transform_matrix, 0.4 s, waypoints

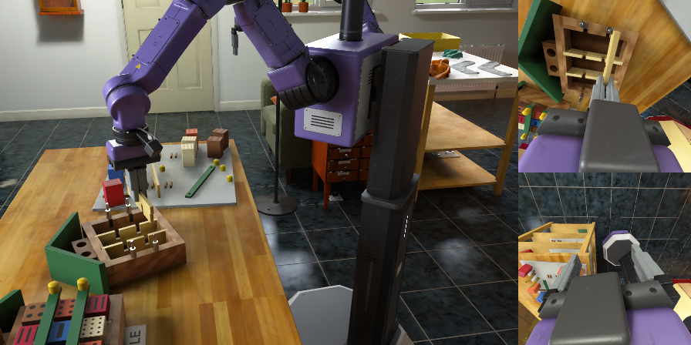R 529 -244 278, 0 0 -100, -62 -79 0, 94. L 266 617 136, 0 -1 -100, -46 -89 1, 6. Base. Camera -406 1239 596, 47 -78 -42, -86 -52 0
right matrix: 0.786 -0.618 -0.001 0.529 -0.618 -0.786 0.002 -0.244 -0.002 -0.001 -1.000 0.278; gripper: 0.094
left matrix: 0.887 -0.462 0.003 0.266 -0.462 -0.887 -0.008 0.617 0.006 0.006 -1.000 0.136; gripper: 0.006
base: 0.000 0.000 0.000

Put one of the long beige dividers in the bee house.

right matrix: 0.786 -0.618 -0.001 0.529 -0.618 -0.786 0.002 -0.245 -0.002 -0.001 -1.000 0.278
left matrix: 0.891 -0.453 0.001 0.260 -0.453 -0.891 -0.001 0.626 0.001 0.001 -1.000 0.130; gripper: 0.004
